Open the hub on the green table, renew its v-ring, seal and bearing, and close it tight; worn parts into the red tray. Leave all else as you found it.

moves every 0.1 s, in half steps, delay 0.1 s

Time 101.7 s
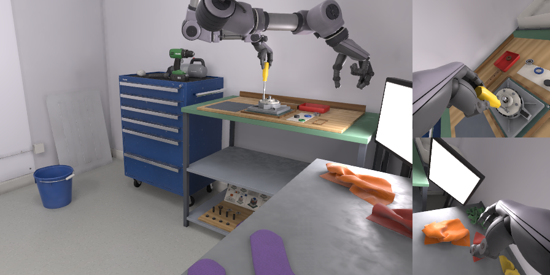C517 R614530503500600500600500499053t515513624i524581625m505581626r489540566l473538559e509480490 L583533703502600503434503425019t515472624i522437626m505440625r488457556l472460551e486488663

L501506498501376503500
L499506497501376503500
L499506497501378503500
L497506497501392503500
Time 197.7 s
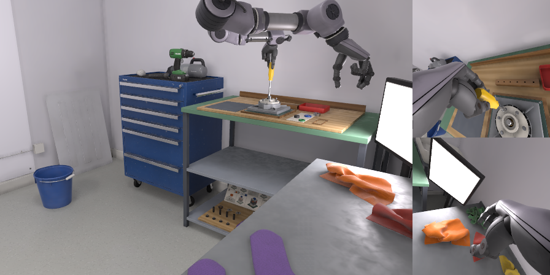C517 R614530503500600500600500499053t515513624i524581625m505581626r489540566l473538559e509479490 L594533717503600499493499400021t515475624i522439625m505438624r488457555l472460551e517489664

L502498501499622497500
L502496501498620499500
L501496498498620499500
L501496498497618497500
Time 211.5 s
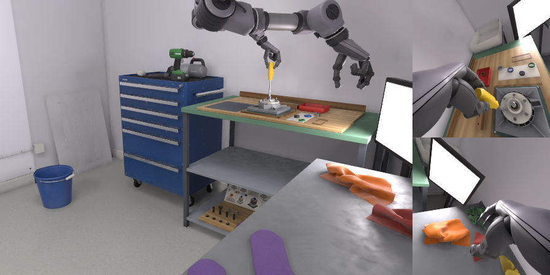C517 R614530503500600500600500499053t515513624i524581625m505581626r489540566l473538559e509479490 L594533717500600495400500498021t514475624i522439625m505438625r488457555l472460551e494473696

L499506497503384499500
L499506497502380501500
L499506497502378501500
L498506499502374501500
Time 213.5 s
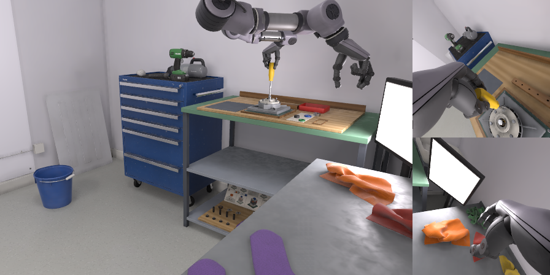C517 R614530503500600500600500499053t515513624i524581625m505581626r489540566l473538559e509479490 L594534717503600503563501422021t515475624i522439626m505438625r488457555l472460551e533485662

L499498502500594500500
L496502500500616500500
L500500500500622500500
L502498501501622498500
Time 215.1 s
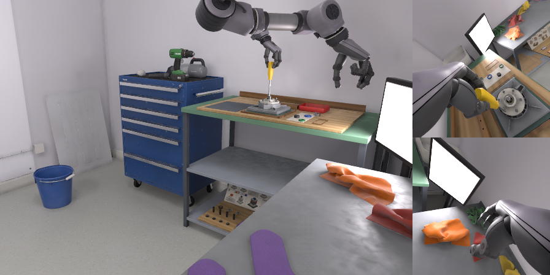C517 R614530503500600500600500499053t515513624i524581625m505581626r489540566l473538559e509480490 L594533717497600498431499573021t515475624i522439626m505438625r488457555l472460551e511469702

L501498498497624503500
L500496496498608504500
L501494494498566504500
hold
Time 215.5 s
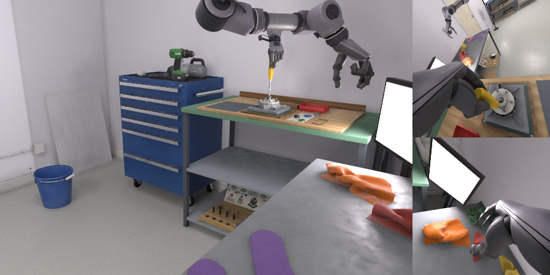C517 R614530503500600500600500499053t515513624i524581625m505581626r489540566l473538559e509480490 L594532717497600500510500600021t515475624i522439626m505438625r488457555l472460551e541466693

hold
hold
L498502499
L497504501
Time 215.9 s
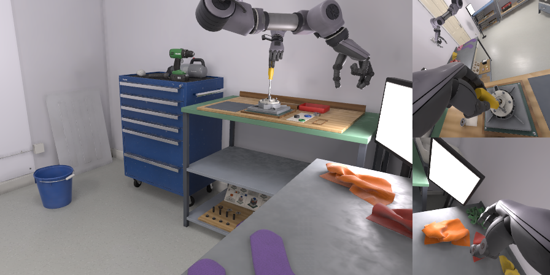C517 R614530503500600500600500499053t515513624i524581625m505581626r489540566l473538559e509480490 L594532717495600500520501598021t515475624i522439626m505438625r488457555l472460551e545465692

L496508500
L498508499500492500500
L498506499500452500500
L498506499501406498500
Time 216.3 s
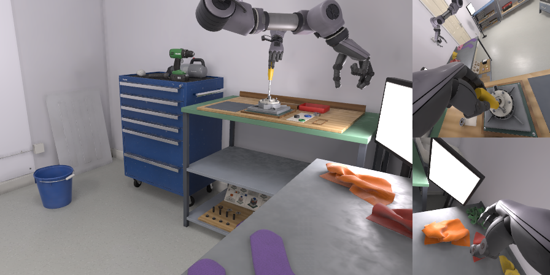C517 R614530503500600500600500499053t515513624i524581625m505581626r489540566l473538559e509479490 L593533717495600500518500598021t515475624i522439626m505438624r488457555l472460551e544466692

L496506500500382500500
L498506499498376499500
L501506498499378497500
L497506497499382497500
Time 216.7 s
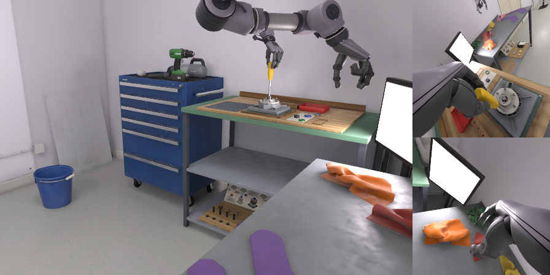C517 R614530503500600500600500499053t515513624i524581625m505581626r489540566l473538559e509479490 L594533717495600498444499583021t515475624i522439625m505438624r488457555l472460551e517470700

L497506497499388497500
L499506497499396497500
L499504497501398498500
L499504497501394498500
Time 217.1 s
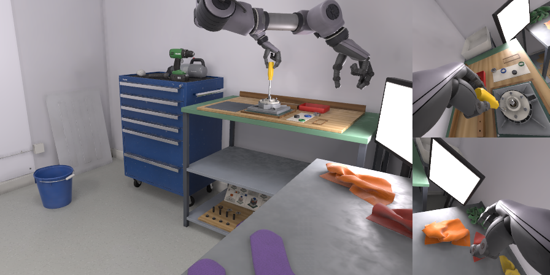C517 R614530503500600500600500499053t515513624i524581625m505581626r489540566l473538559e509479490 L594533717498600496401499517021t515475624i522439625m505438624r488457555l472460551e496471699

L500504496501392498500
L499504497503386499500
L499504497503382499500
L501504498502378501500
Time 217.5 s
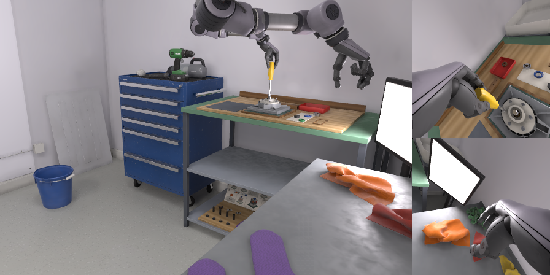C517 R614530503500600500600500499053t515513624i524581625m505581626r489540566l473538559e509480490 L594533717503600496419500441021t515475624i522439626m505438624r488457555l472460551e494482682

L500504500502374501500
L499504497502376501500
L499504497501378503500
L499504497501380503500
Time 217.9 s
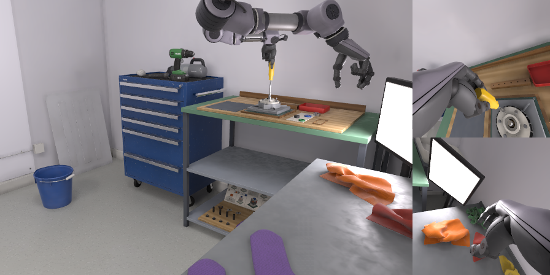C517 R614530503500600500600500499053t515513624i524581625m505581626r489540566l473538559e509480490 L594533717506600500496500400021t515475624i522439626m505438624r488457555l472460551e513489665

L499502497501392503500
L497496497501438503500
L498492499501492503500
L500494500499554502500
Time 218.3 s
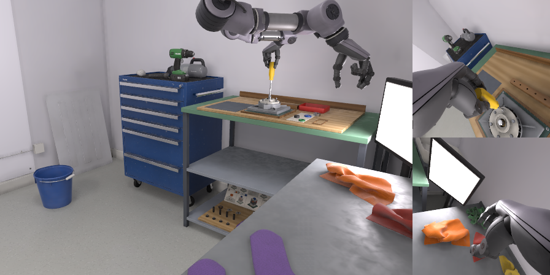C517 R614530503500600500600500499053t515513624i524581625m505581626r489540566l473538559e509480490 L594533717504600503561500421021t515475624i522439626m505438625r488457555l472460551e533486663

L502498501499600502500
L497500501500618500500
L499498502501622498500
L502498501501622498500
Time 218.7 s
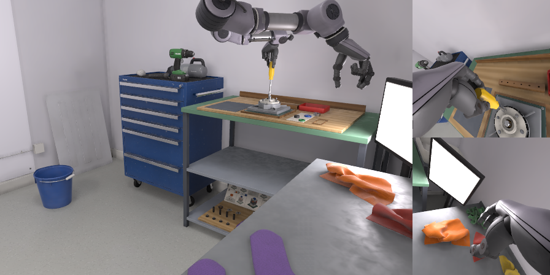C517 R614530503500600500600500499053t515513624i524581625m505581626r489540566l473538559e509479490 L594532717504600500506500400021t515475624i522439626m505438625r488457555l472460551e517489663

L500498500498622499500
L500498500498622499500
L500496500499620497500
L500496500497614497500
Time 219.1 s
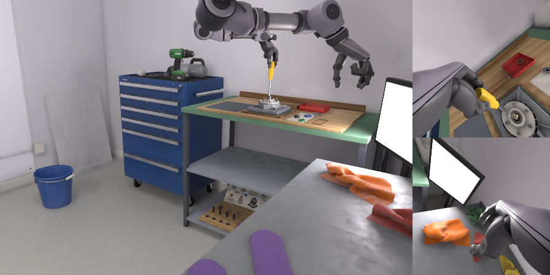C517 R614530503500600500600500499053t515513624i524581625m505581626r489540566l473538559e509479490 L594532717501600497426499433021t515475624i522439626m505438624r488457555l472460551e497484679

L500496500496606498500
L501496503496604498500
L502498501498604499500
L500496500498606499500
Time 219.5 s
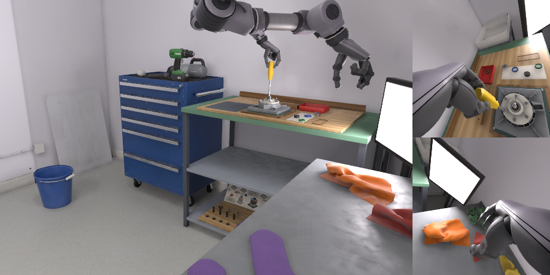C517 R614530503500600500600500499053t515513624i524581625m505581626r489540566l473538559e509479490 L594532717499600496400499506021t515475624i522439626m505438625r488457555l472460551e494472698

L500496500496610500500
L500496500496618500500
L503496499496620500500
L501496498497620501500
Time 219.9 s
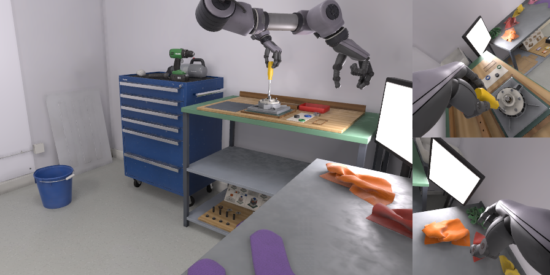C517 R614530503500600500600500499053t515513624i524581625m505581626r489540566l473538559e509480490 L594532717497600498436499577021t515475624i522439626m505438625r488457555l472460551e512469702

L501496498499624502500
L500494496499602502500
L501494494498556504500
L499496497500518504500
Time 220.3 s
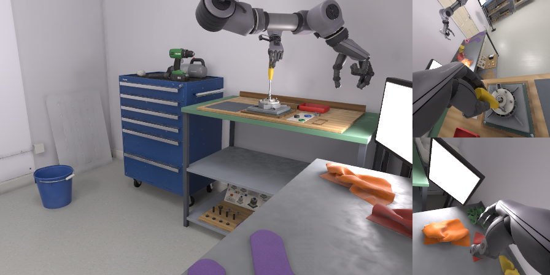C517 R614530503500600500600500499053t515513624i524581625m505581626r489540566l473538559e509480490 L594532717497600500512500599021t515475624i522439626m505438625r488457555l472460551e541467693

hold
hold
hold
hold
